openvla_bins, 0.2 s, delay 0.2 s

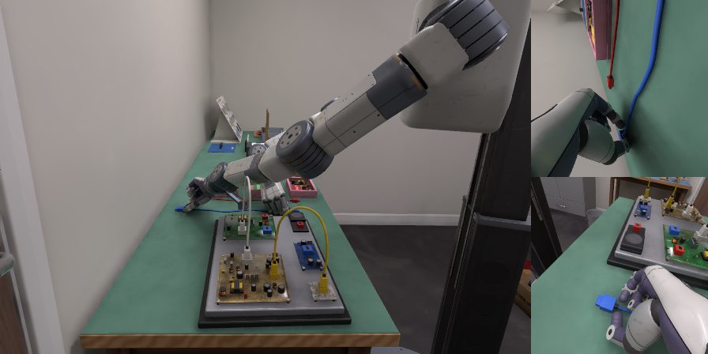R 77 120 1116, 44 85 27, 0 30 -95, 7, tips 18 31 106, 18 63 107, 7 44 74, -10 40 66, -22 39 59. L -253 99 1101, -77 61 18, 2 30 -95, 7, tips 15 -31 124, 15 -62 126, 6 -43 73, -10 -40 65, -21 -39 59. Base. Camera 442, 3 -95 -30

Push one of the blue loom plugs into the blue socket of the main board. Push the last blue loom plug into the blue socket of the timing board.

128 128 128 128 128 128 2 128 128 128 128 127 128 128 128 128 128 128 128 128 128 128 128 128 128 128 128 128 0 129 127 128 129 129 128 128 128 128 128 128 128 128 128 128 128 128 128
